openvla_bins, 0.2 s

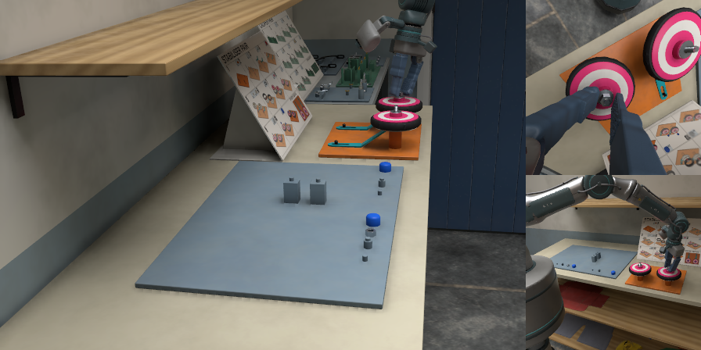R 358 -224 1787, -17 96 22, -84 -2 -54, 24. Base. Camera 536, -5 -94 -34

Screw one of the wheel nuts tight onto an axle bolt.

131 128 125 124 43 97 68 128 128 128
